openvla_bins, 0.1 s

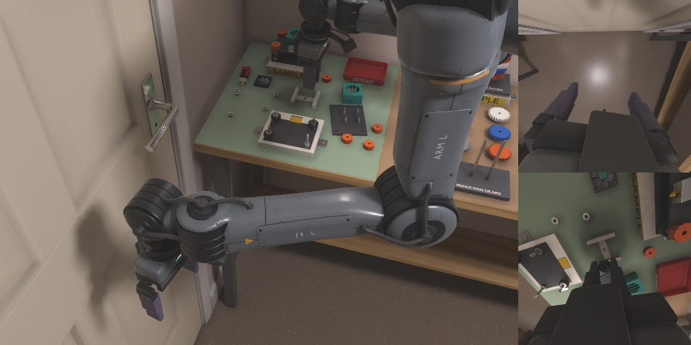R 129 -228 1303, 0 69 73, 40 -67 63, 22. L -146 195 893, 0 69 72, 47 -64 61, 94. Base. Camera 852, 0 -69 -72

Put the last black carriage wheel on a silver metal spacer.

126 140 115 129 134 135 31 128 128 128 128 128 128 255 128 128 128
